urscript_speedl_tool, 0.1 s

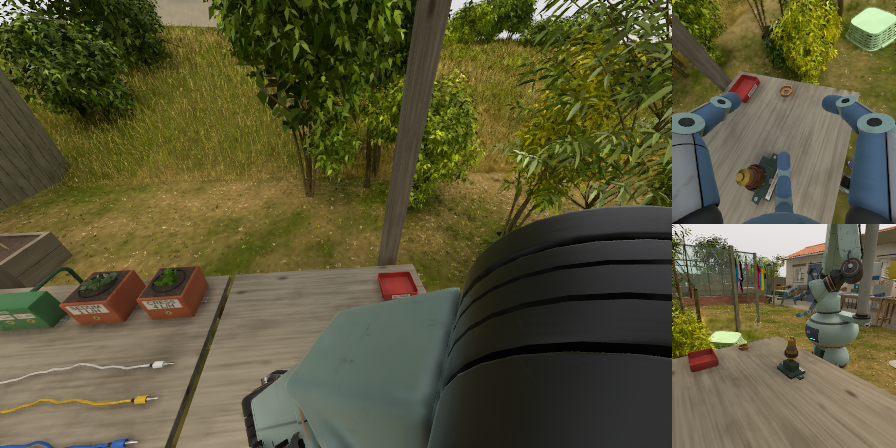R 93 507 226, 68 51 53, 15 61 -78, 100, tips 0 -62 147, 48 28 147, -48 28 147. Base. Camera 1576, 0 59 81, 100 0 0

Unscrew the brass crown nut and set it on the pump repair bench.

speedl(in_tool([0.001, 0.063, 0.021, -0.80, 0.24, 1.77]), a=5)
rq_move(109)
set_thumb([0.000, 0.026, 0.000])
set_index([-0.031, -0.018, 0.000])
set_middle([0.031, -0.018, 0.000])
set_base([0.000, 0.000, 0.00])
